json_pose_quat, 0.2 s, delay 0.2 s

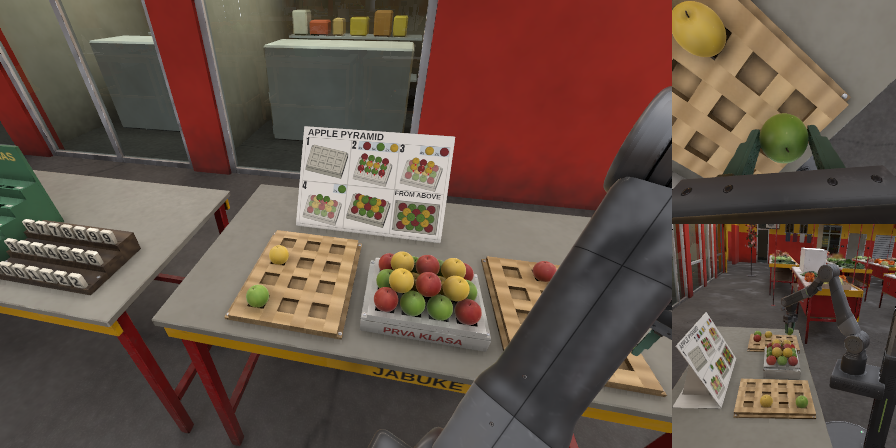R 542 -209 65, 0 0 -100, -37 -93 0, 55. Base. Camera -96 48 627, 67 46 -59, 56 -83 0
{"arm": {"position": [0.542, -0.209, 0.065], "rotation": [0.000, 0.982, -0.190, 0.001], "gripper": 0.055}, "base": [0.000, 0.000, 0.000]}

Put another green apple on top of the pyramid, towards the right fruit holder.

{"arm": {"position": [0.525, -0.120, 0.114], "rotation": [0.001, 0.982, -0.189, 0.000], "gripper": 0.052}}
